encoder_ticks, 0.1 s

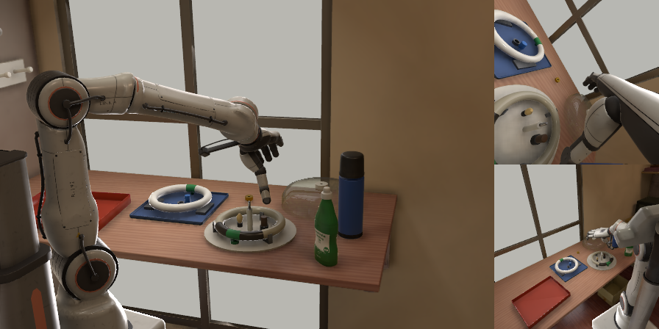R joints 31 -7 117 37 44 -105, 578 -191 893, 28 -24 -93, 89 44 15, 136, tips 21 -47 153, 30 180 153, 6 180 154, -18 181 149, -43 176 120. Torso joints 278. Base. Camera -749 -806 1433, 85 43 -31, 44 -90 -3
2406,1965,3380,2468,2545,850,136,21,-47,153,30,180,153,6,180,154,-18,181,149,-43,176,120,278,0,0,2048

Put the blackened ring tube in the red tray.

2426,1988,3327,2350,2711,850,136,21,-47,153,30,180,153,6,180,154,-18,181,149,-43,176,121,278,0,0,2048
